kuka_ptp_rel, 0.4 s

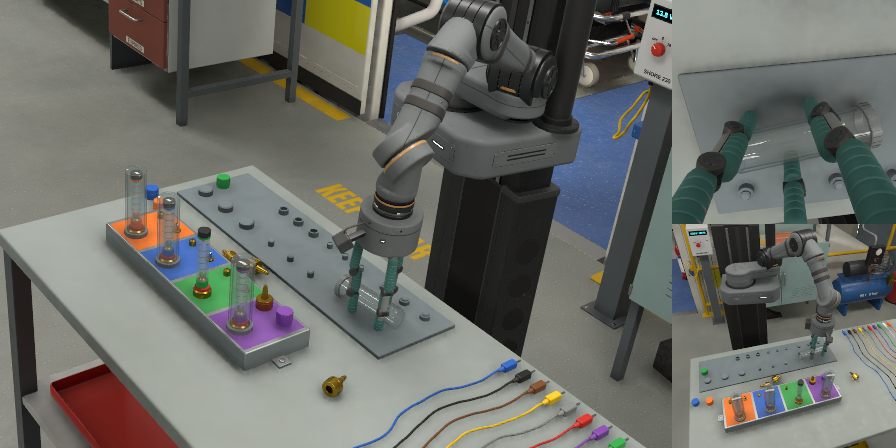R joints -100 72 52 88 -18 47 152, 413 331 24, 1 -7 -100, 73 -68 5, 52. Torso joints 772. Base. Camera 1232 1496 990, -46 -74 -50, -87 48 9

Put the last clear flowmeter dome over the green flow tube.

PTP_REL {A1 0.30, A2 0.72, A3 -2.15, A4 1.61, A5 2.36, A6 -0.23, A7 -4.79}
GRIP(47.7)
